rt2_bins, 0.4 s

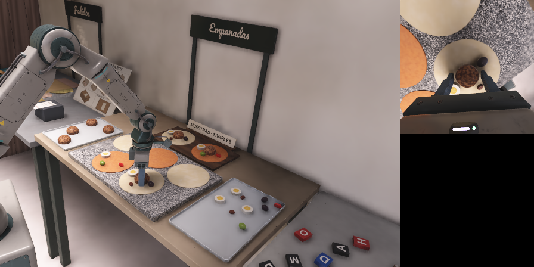R 556 46 859, -1 0 -100, -50 -86 1, 64. Base. Camera 110 -804 1489, 58 70 -42, 80 -60 9

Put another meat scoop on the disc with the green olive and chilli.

0 125 137 153 128 128 129 107 128 128 128
